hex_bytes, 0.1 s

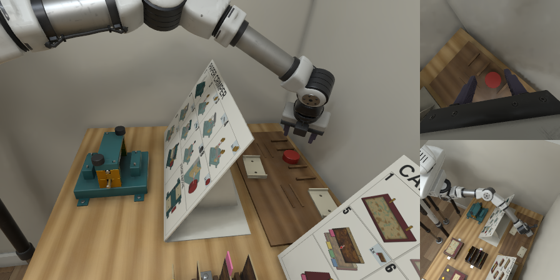R 294 381 605, 22 85 47, 90 1 -44, 62. Base. Camera 480, 4 57 82, 100 -7 0

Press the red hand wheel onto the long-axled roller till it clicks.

7927FC8B080381682070E800800800
